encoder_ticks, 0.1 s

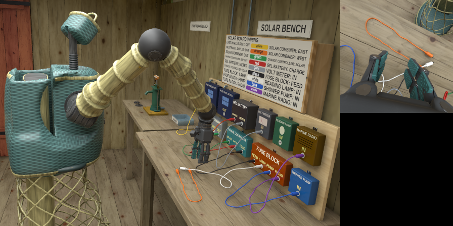R joints 153 43 7 120 121 55 29, 589 -404 135, -9 -4 -99, -5 100 -4, 54. Torso joints 653. Base. Camera -95 -1675 726, 36 90 -26, 93 -36 5
3785,2532,2126,3408,3428,2672,2382,54,653,0,0,2048

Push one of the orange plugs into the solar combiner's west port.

3793,2496,2098,3440,3481,2612,2608,54,653,0,0,2048
